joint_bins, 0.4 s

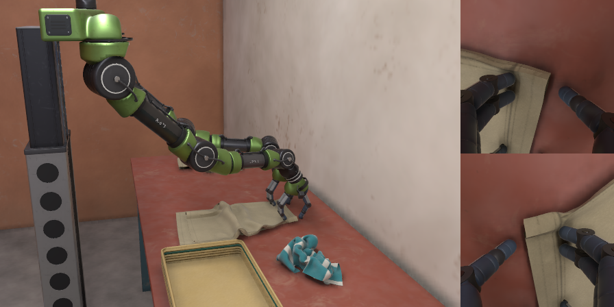R joints -16 40 45 -12 -51 -154, 717 -45 819, -8 5 -100, -99 6 8, 50, tips 0 -34 145, 12 33 146, -12 33 146. L joints -11 39 47 -8 -52 -161, 724 98 820, -9 -5 -99, 99 6 -9, 51, tips 0 34 145, 12 -34 147, -12 -33 146. Torso joints 638. Base. Camera 64 -1580 1539, 25 93 -28, 97 -26 0

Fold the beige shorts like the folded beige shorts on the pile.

128 129 128 130 122 127 21 128 145 122 128 114 125 128 114 125 128 128 130 130 122 127 21 128 111 123 128 142 125 128 142 125 128 128 128 128
